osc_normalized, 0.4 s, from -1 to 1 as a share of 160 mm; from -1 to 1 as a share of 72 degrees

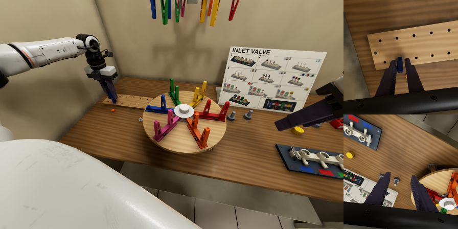R 433 -138 234, 36 10 -93, -55 83 -12, 50. L 441 570 56, 0 0 -100, 30 -95 0, 21. Base. Head 28 46. Camera 141 38 443, 61 33 -72, 47 -88 0

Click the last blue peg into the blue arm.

[0.000, 0.000, 0.000, 0.000, 0.000, 0.000, 0.22, -0.002, 0.003, 0.031, 0.000, 0.000, 0.000, 1.00, 0.000, 0.000, 0.000, 0.000, 0.000]
